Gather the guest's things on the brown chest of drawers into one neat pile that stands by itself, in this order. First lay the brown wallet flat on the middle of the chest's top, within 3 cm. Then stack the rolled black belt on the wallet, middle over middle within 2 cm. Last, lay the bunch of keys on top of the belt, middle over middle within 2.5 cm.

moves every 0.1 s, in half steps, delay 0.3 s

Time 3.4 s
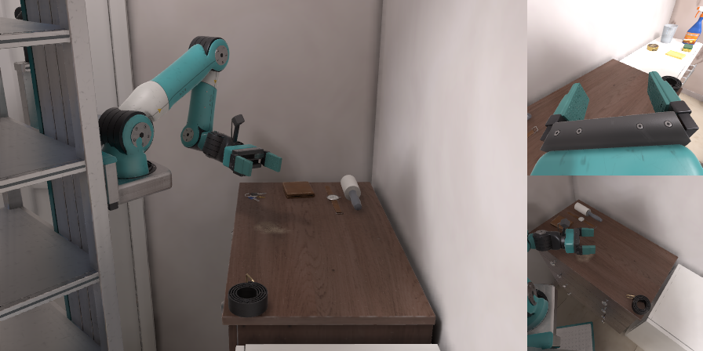C520 R498619589568507427428486432094e459556650

hold
R502504506514502495500
R505508516537508484500
R508514527562514474500
R512520537582520467500
R515524543593526464500
R517524547594532466500
R517524551592536468500
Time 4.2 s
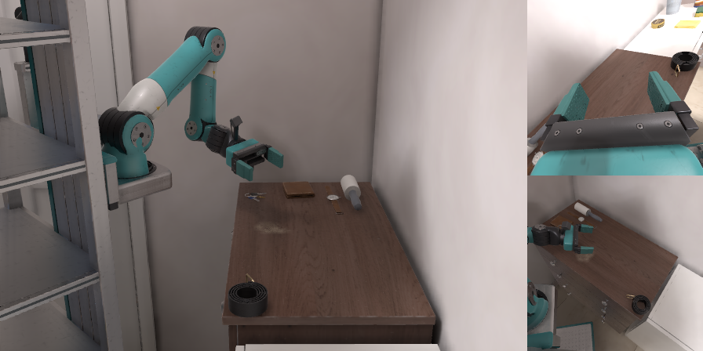C520 R500622594564525428423526441094e455545644

R517524555594540470500
R518526557594546474500
R518524557590550478500
R520526561589554482500
R518526563585556485500
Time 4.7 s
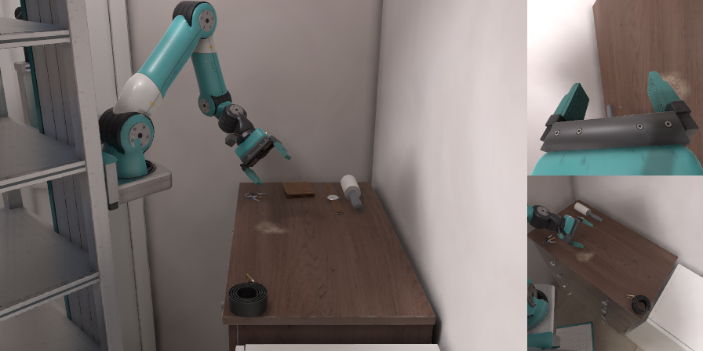C520 R504629608555563445431571514094e452529630

R520526567587562492500
R520526567584564497500
R522524568582568505500
R520526569579570511500
R519526571575570519500
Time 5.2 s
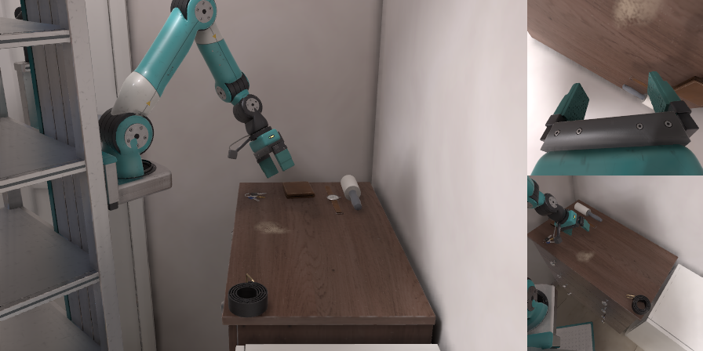C520 R510636625543588480470535589094e454525619

R519526571573570525500
R519524571572570533500
R519524571570570539500
R521524576567570548500
R521524576565564554500
